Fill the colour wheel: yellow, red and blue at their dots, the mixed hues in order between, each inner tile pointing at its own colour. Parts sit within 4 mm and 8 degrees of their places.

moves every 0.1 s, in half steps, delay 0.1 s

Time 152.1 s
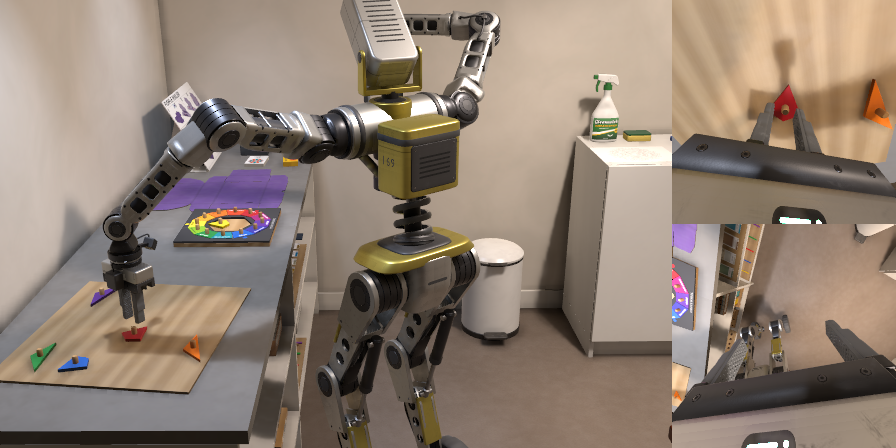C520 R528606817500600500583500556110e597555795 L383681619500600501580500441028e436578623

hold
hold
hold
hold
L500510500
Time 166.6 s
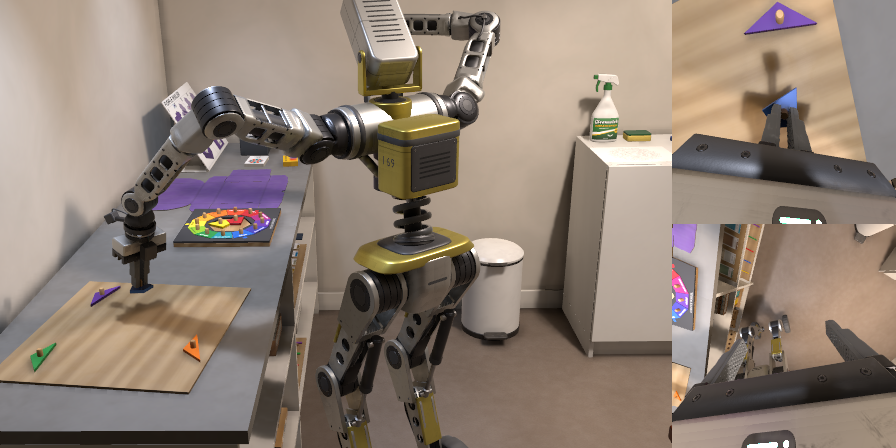C520 R528606817500600500583500556110e597555795 L378676652484598514569500573011e435572626

L528500585502562500500
L528500585500562500500
L526500585500562500500
L526500585500562500500
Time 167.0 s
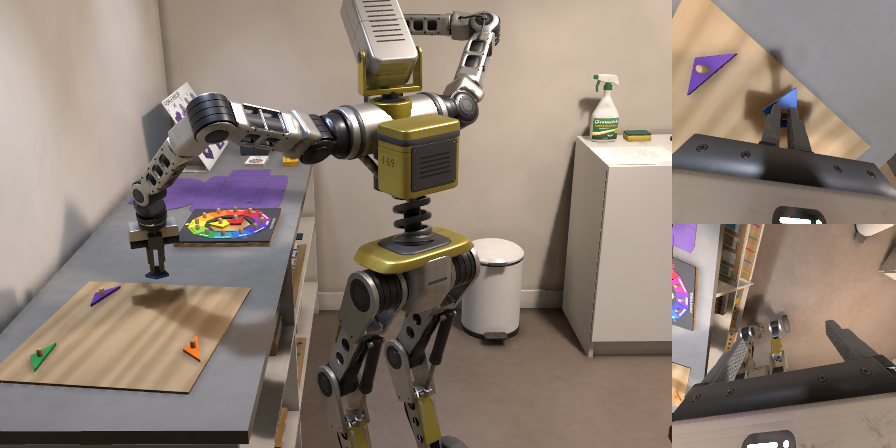C520 R528606817500600500583500556110e597555795 L384676671493598520595500532011e431576628

L528500585502562500500
L529500583502562500500
L527500583500562500500
L527500583500562500500
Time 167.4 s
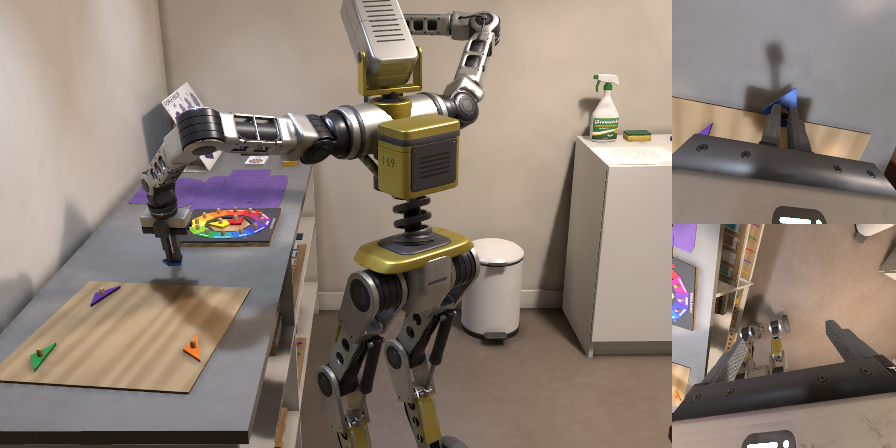C520 R528606817500600500583500556110e597555795 L391676693504598521598500478011e424584632

L527500581500560500500
L527500581500560500500
L527500583500562500500
L527500583500564500500
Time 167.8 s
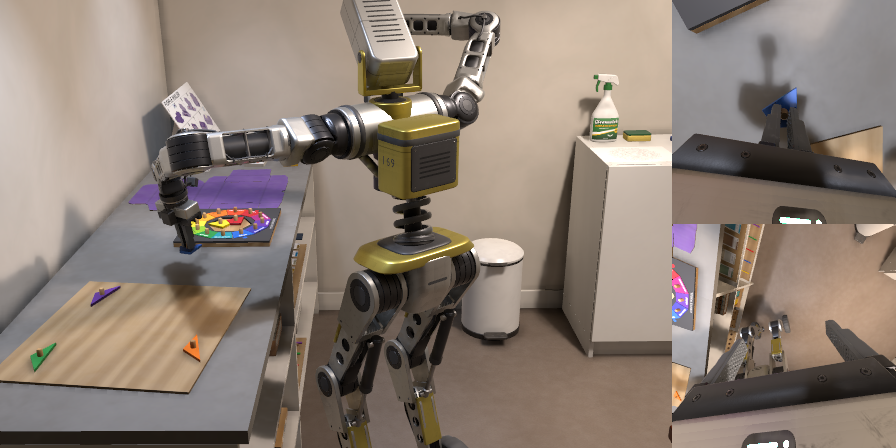C520 R528606817500600500583500556110e597555795 L397676711513598516576500435011e416598640

L525500581500562500500
L525500581500562500500e474560582
L527500581500562500500e480552589
L525500581500562500500
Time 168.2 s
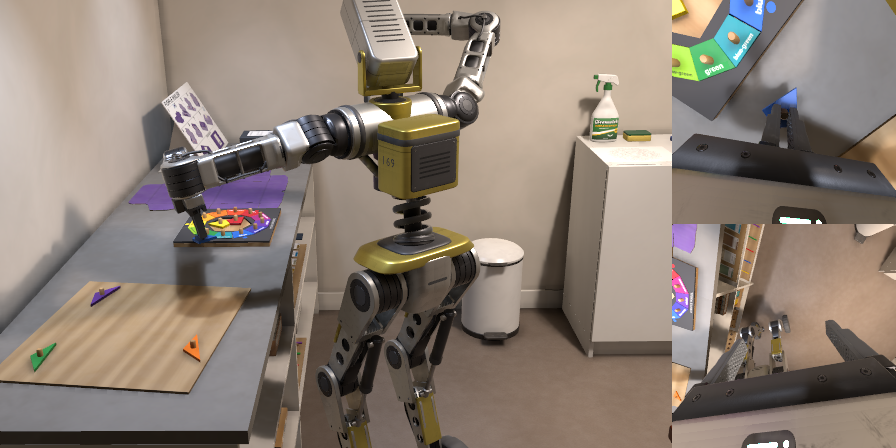C520 R528606817500600500583500556110e597556795 L403676729520598508537500407011e410614656

L525502579500562500500
L525500581502562502500
L525500581502562502500
L523500580500562500500
